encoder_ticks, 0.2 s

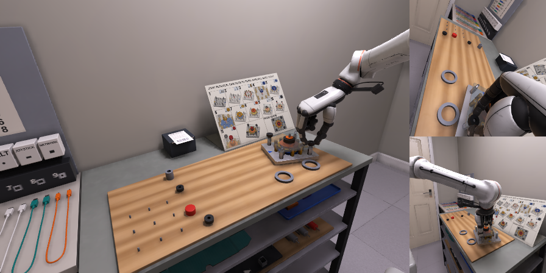R joints 51 20 89 10 96 -136, 491 -322 886, 1 3 -100, 70 71 2, 8, tips 19 46 177, 23 87 178, 10 63 98, -14 59 87, -31 57 79. Torso joints 332. Base. Camera 187 414 1257, 71 -56 -42, -65 -76 -8
2633,2278,3057,2159,3138,505,8,19,46,177,23,87,178,10,63,98,-14,59,87,-31,57,79,332,0,0,2048

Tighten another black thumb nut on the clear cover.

2633,2277,3057,2158,3138,506,10,22,43,177,22,91,178,10,63,98,-14,59,87,-31,57,79,332,0,0,2048
